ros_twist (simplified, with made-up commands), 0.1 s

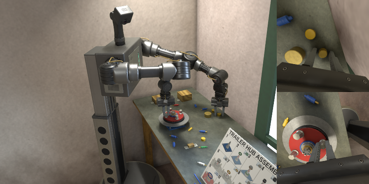R 307 23 96, 0 0 -100, -91 -41 0, 17. L 647 204 15, 0 1 -100, 100 -6 0, 39. Base. Camera 608 -1437 971, -28 86 -43, 96 27 -9

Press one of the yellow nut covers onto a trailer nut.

right_twist: {linear: {x: 0.000, y: 0.000, z: 0.000}, angular: {x: 0.00, y: 0.00, z: 0.00}}
right_gripper: {position: 0.010}
left_twist: {linear: {x: 0.000, y: 0.000, z: 0.000}, angular: {x: 0.00, y: 0.00, z: 0.00}}
left_gripper: {position: 0.039}
cmd_vel: {linear: {x: 0.000, y: 0.000}, angular: {z: 0.00}}
